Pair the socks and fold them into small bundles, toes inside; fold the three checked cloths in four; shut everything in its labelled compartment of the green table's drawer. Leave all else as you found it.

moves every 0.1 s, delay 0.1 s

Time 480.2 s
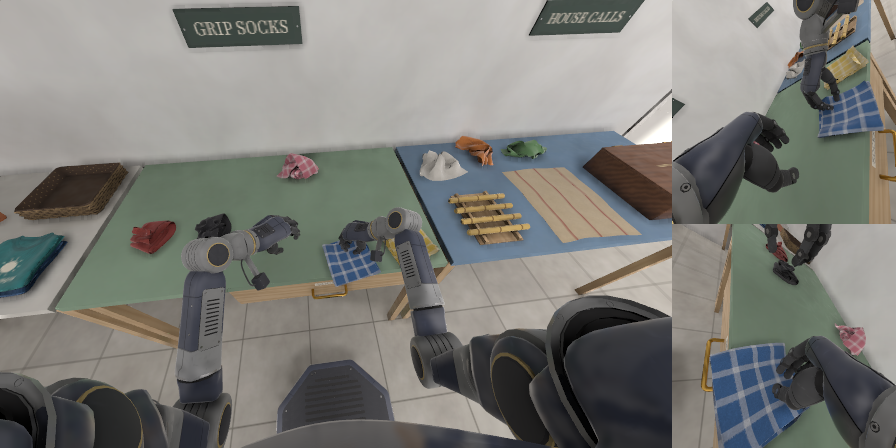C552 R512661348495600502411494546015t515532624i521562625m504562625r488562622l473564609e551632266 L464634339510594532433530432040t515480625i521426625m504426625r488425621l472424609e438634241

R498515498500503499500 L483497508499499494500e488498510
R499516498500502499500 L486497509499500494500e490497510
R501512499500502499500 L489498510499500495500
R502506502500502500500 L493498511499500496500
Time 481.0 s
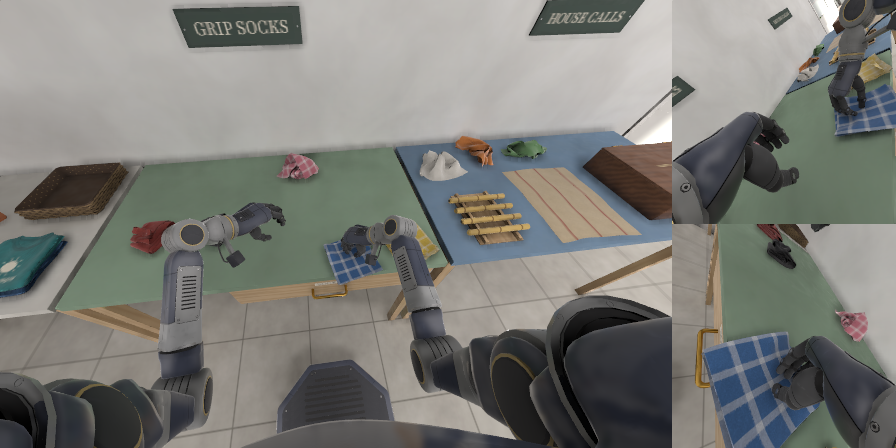C552 R514669352497600502415497553015t515532624i521562625m504562625r488562622l473564609e551633265 L454632350522593530439537430040t515480625i521426625m504426625r488425621l472424609e428631250

R512499517500503501500 L498498518500500498500
R507498513501503501500 L499497518501499498500
R503491509503503503500 L501497520501499498500
R501483507505504506500 L503497522502499498500
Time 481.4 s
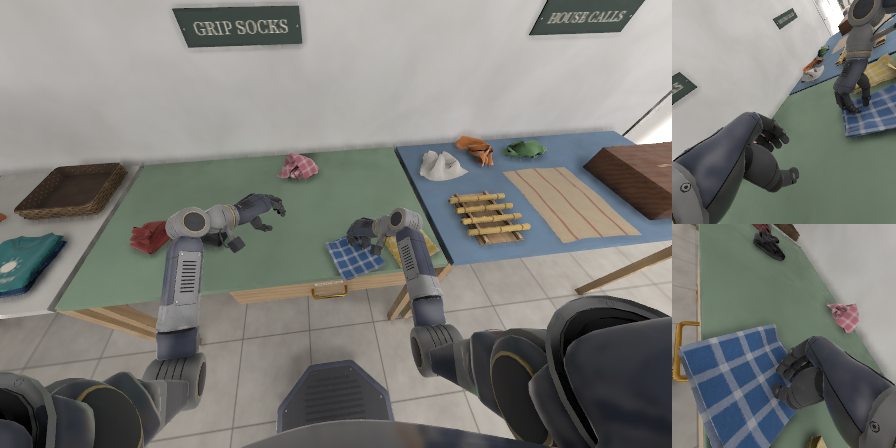C552 R519668359496600503418495557015t515532624i521562625m504562625r488562622l473564609e551631270 L454631358525592530440539430040t515480625i521426625m504426625r488425621l472424609e424629256

R501475505506504507500 L506497523
R500470503505504507500 L508497524502499499500
R500471502504503505500 L508498521
R500478501503502504500 L506498515
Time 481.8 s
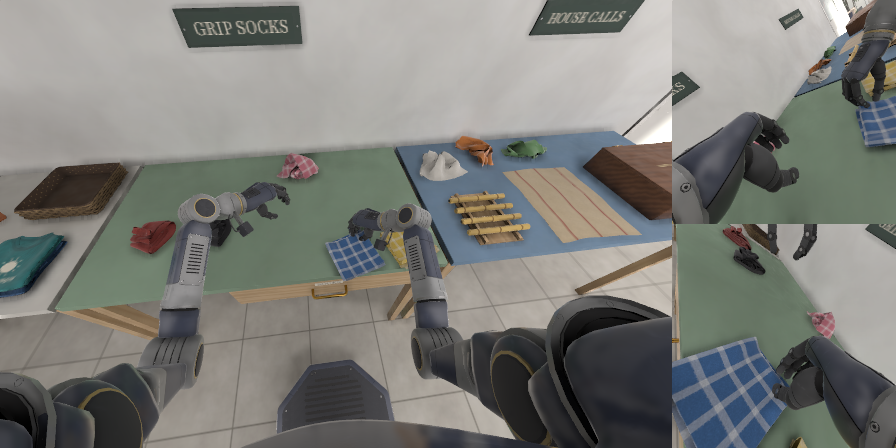C552 R518657362486598511423483561015t515532624i521562625m504562625r488562622l473564609e551632269 L457630369527591532442542430040t515480625i521426625m504426625r488425621l472424609e421625265

R500488500 L503498507
R500496499 L501499501
hold
hold
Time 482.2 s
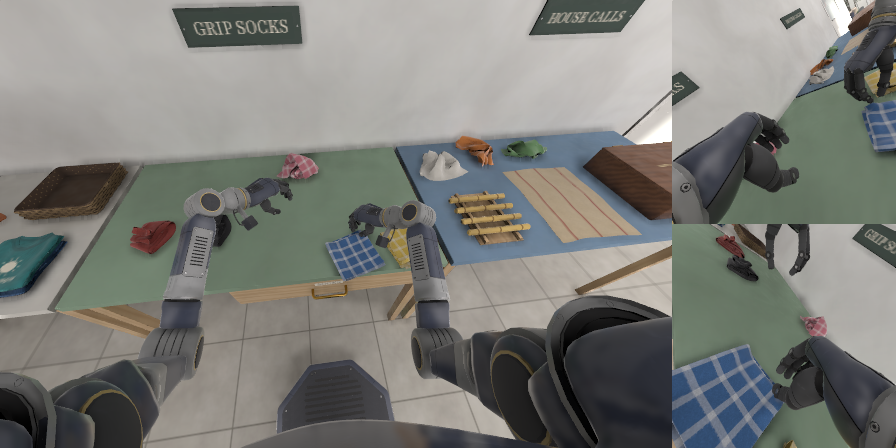C552 R518653362484598513424479562015t515532624i521562625m504562625r488562622l473564609e551632269 L458630372527591532442542430040t515480625i521426625m504426625r488425621l472424609e421623268

hold
hold
hold
R501500499
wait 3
R498494504502502502500t500502500i500499500m500499500r500499500l500499500 L501499503501499500500
R496488510504503504500t500507498i500496499m500498499 L502499507501498499500
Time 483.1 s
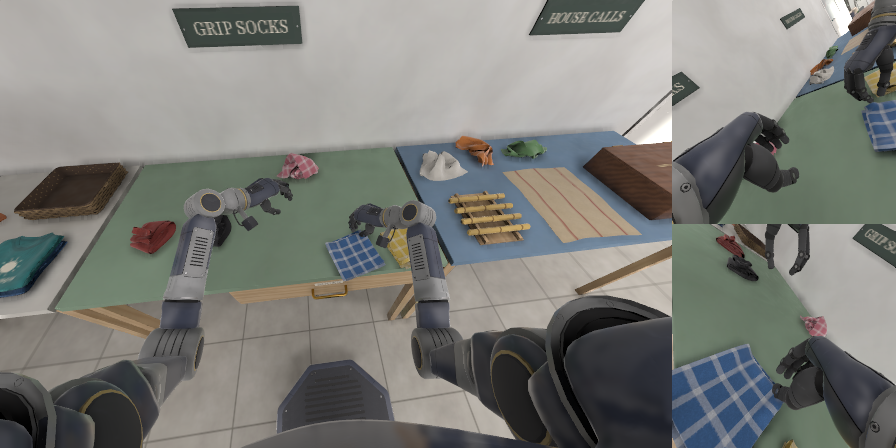C552 R518653362484598513424479561015t515532624i521562625m504562625r488562622l473564609e551632269 L458630372527591532442542430040t515480625i521426625m504426625r488425621l472424609e421623268

R494482516506504506500t500502500i500499500m500499500 L503498511
R493478520507504508500t500499500r500499500 L503498514501498499500
R492477522508505509500 L503498516501497500500
R491476523509505509500 L504498516501497500500
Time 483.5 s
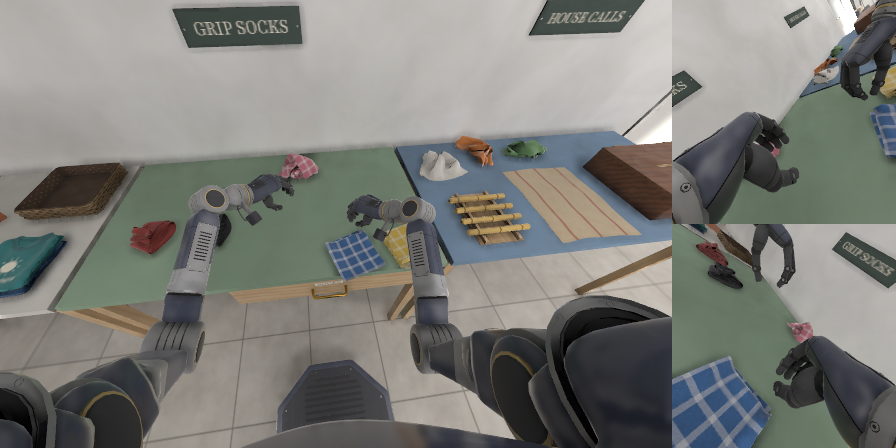C552 R516646369477595522430468563010t515535624i521560625m504561625r488561622l473563609e551631271 L459630377527590534444544429040t515480625i521426625m504426625r488425621l472424609e421622271

R491476522509505509500 L503497515501497499500
R492477521508505508500 L503497514501497499500
R494481517507504507500 L503498512501497499500e498494509
R495486512505503505500 L502498509
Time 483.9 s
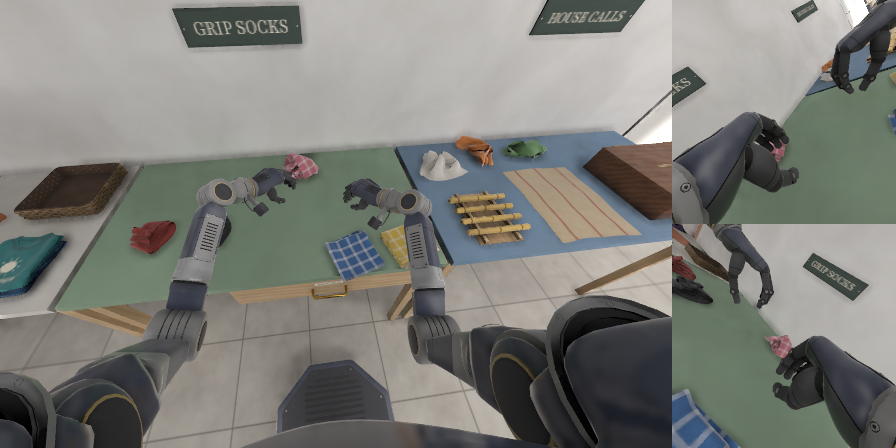C552 R512635380467588535440452563012t515533624i521560625m504561625r488561622l473563609e550630275 L460629384526590536448544427040t515480625i521426625m504426625r488425621l472424609e422619276

R498493505503502503500 L500498504501499500500
R499497500
L501500498
hold
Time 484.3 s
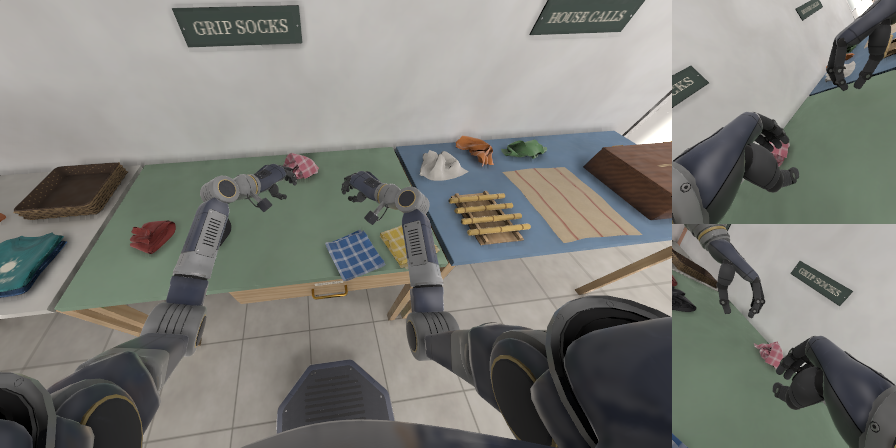C552 R510631384464584541444446563012t515533624i521560625m504561625r488561622l473563609e550629276 L461629387526589537449545427040t515480625i521426625m504426625r488425621l472424609e421618277

hold
hold
B502501500
B509504500
R500500500 B519509500
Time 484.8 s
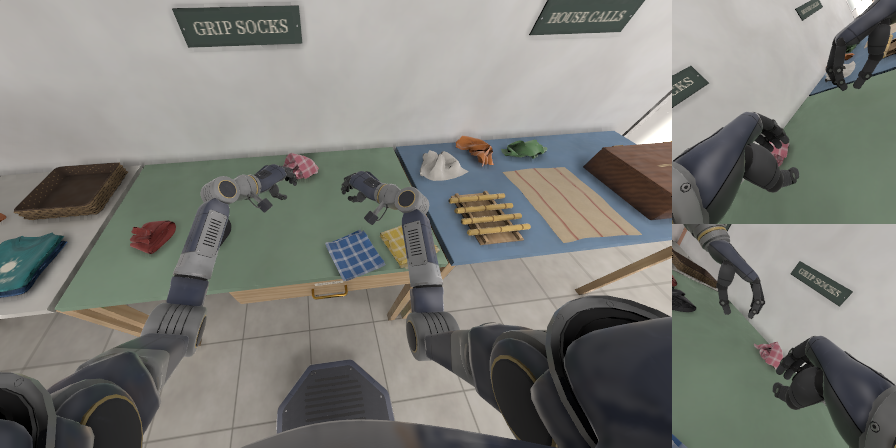C552 R510631384464584541444445563012t515533624i521560625m504561625r488561622l473563609e550629276 L461629387526589537449545427040t515480625i521426625m504426625r488425621l472424609e421618278

B529514500
B538518500
B544521500
B548523500
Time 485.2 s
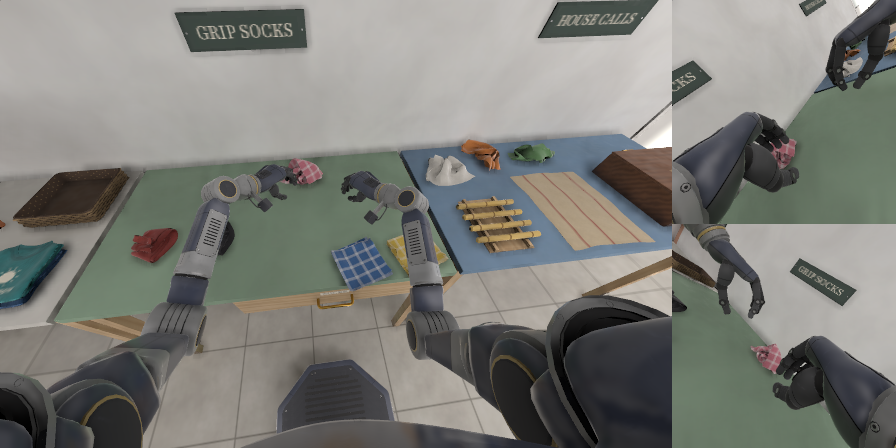C552 R510631385464584541444445563012t515533624i521560625m504561625r488561622l473563609e549629278 L460629388526589537449545427040t515480625i521426625m504426625r488425621l472424609e421618279

B550524501
B551524501
B549523500
B545521500
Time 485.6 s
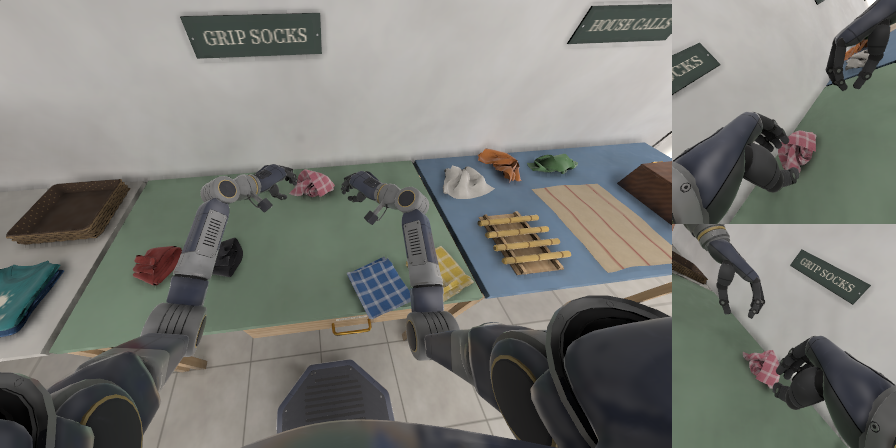C552 R510631384464584541444446563012t515533624i521560625m504561625r488561622l473563609e550629276 L461629387526589537449545427040t515480625i521426625m504426625r488425621l472424609e421618277

B539519500
B532515500
B523511500
B513506500
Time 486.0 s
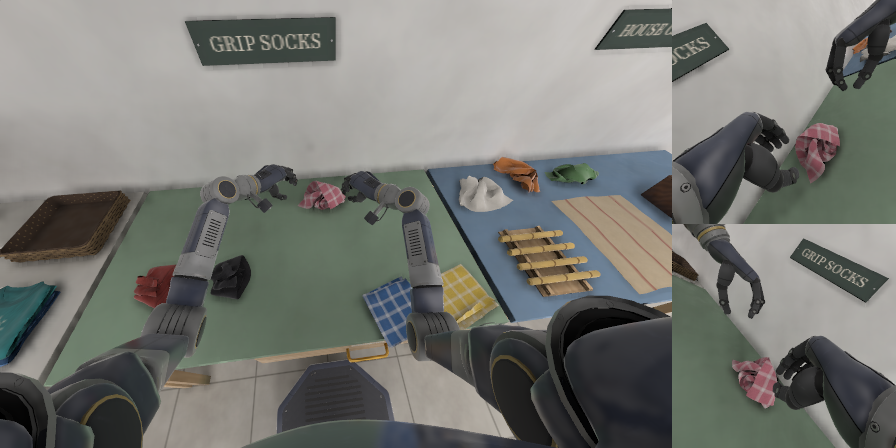C552 R510632383464584540444446563012t515533624i521560625m504561625r488561622l473563609e550629275 L461629386526589537450545427040t515480625i521426625m504426625r488425621l472424609e422618276

hold
hold
hold
hold
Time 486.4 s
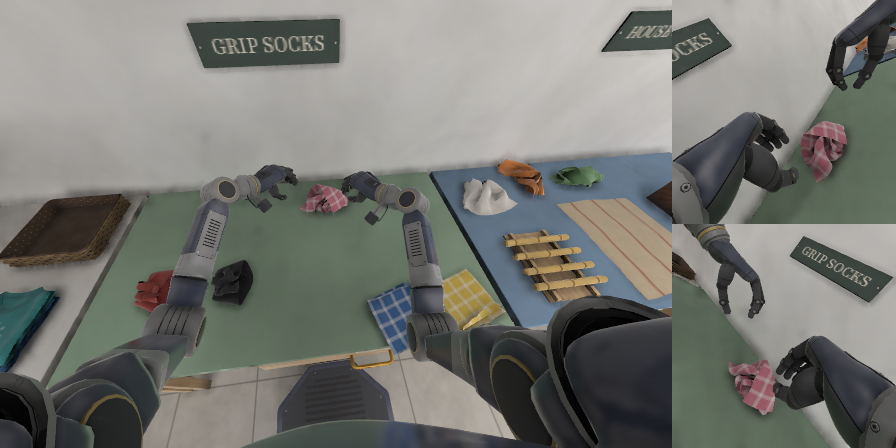C552 R510631383464584541444446563012t515533624i521560625m504561625r488561622l473563609e550629276 L461629387526589537449545427040t515480625i521426625m504426625r488425621l472424609e421618277

hold
hold
hold
hold
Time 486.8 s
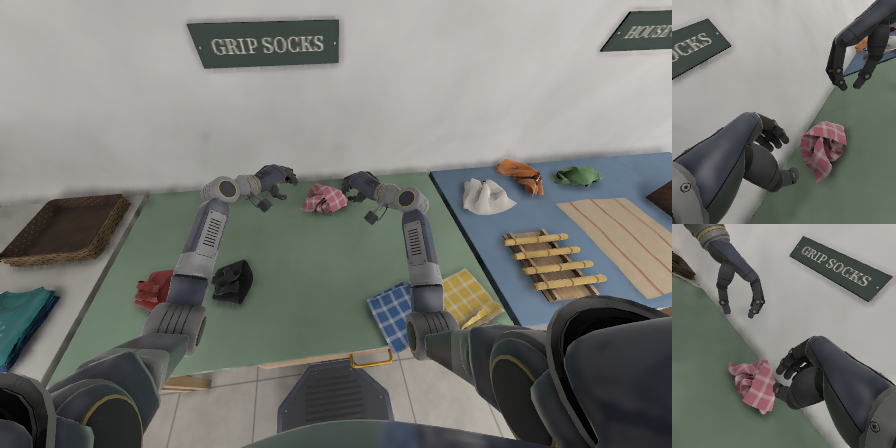C552 R510632384464584540444446563012t515533624i521560625m504561625r488561622l473563609e550629276 L461629387526589537449545427040t515480625i521426625m504426625r488425621l472424609e421618277

hold
hold
R500501499 L500501499
R500506499e500506502 L500506499e500506501
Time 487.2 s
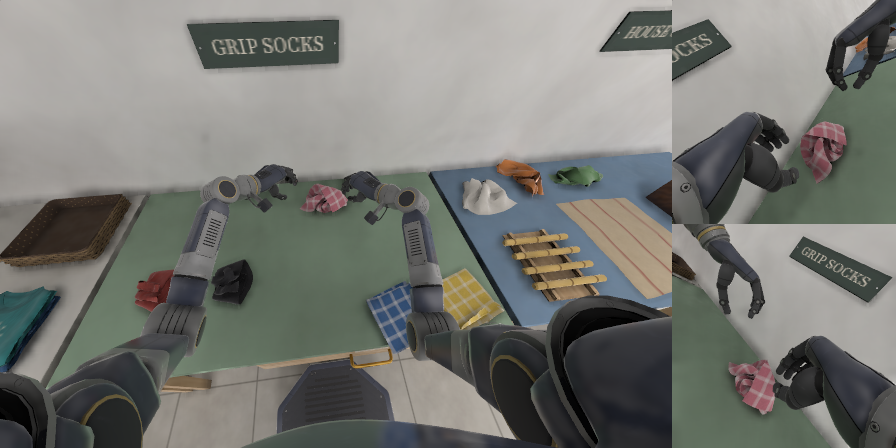C552 R510631384464584541444446563012t515533624i521560625m504561625r488561622l473563609e550629276 L461629387526589537449545427040t515480625i521426625m504426625r488425621l472424609e421618277

R500514499e500515502 L500514499e500514502
R500521499e500520501 L500521499e500520501
R500524500e500521500 L501524499e501521500
R500523499e500520500 L501523499e501521500
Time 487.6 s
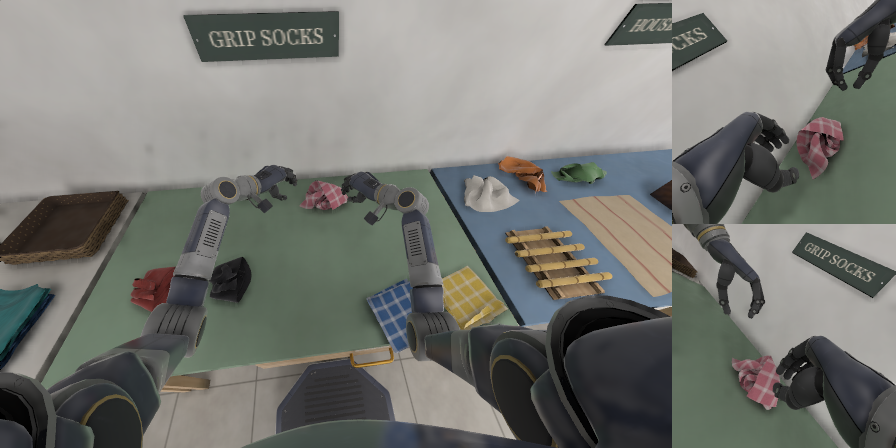C552 R510632384464584541444446563012t515533624i521560625m504561625r488561622l473563609e550629276 L461629387526589537449545427040t515480625i521426625m504426625r488425621l472424609e421618277

R500520499e500520501 L500520499e500519501
R501519499e500520501 L500519499e500519501
R500519499e500520501 L500519499e500519501
R500516499e500519502 L500516499e500519502
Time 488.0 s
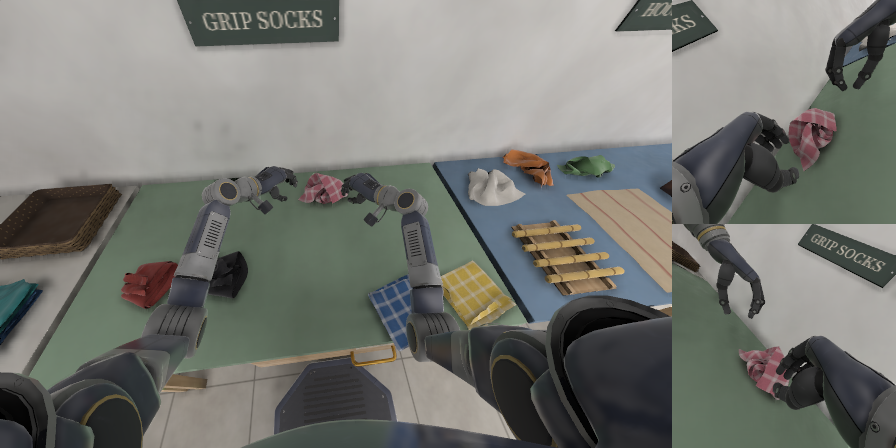C552 R510633384464584541444446563012t515533624i521560625m504561625r488561622l473563609e550629276 L461631387526589537449545427040t515480625i521426625m504426625r488425621l472424609e422619277

R500509499e500516504 L500509499e499515503
hold
hold
hold
